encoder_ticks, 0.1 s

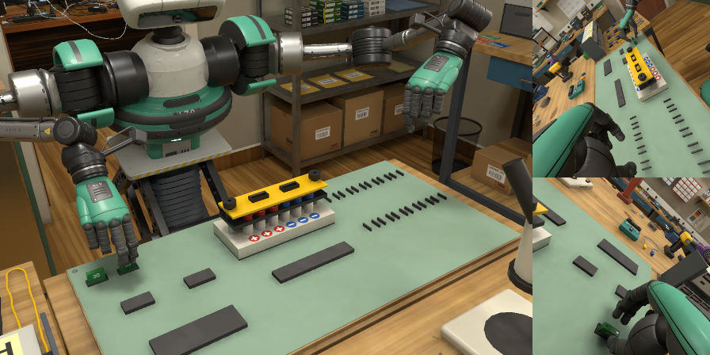R joints 111 88 -99 140 56 -65 58, 449 -256 929, 9 0 -100, 100 2 9, 22, tips 15 28 124, 24 65 125, 6 65 126, -10 40 66, -22 39 60. L joints 100 62 -62 74 116 -98 -57, 528 334 1063, 0 0 -100, -20 98 0, 19, tips 15 -23 124, 15 -70 125, 6 -43 75, -10 -40 66, -21 -39 60. Torso joints 195. Base. Camera 1207 -392 1475, -76 43 -49, 50 87 -3
3312,3054,917,3641,2686,1307,2713,22,15,28,124,24,65,125,6,65,126,-10,40,66,-22,39,60,3184,2751,1337,2895,3369,932,1395,19,15,-23,124,15,-70,125,6,-43,75,-10,-40,66,-21,-39,60,195,0,0,2048

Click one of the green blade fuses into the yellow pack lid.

3294,3054,906,3639,2662,1326,2718,22,15,28,124,24,65,126,6,65,126,-10,40,66,-21,39,60,3184,2751,1337,2895,3369,932,1395,19,15,-23,125,15,-71,126,6,-43,75,-10,-40,67,-21,-39,59,195,0,0,2048
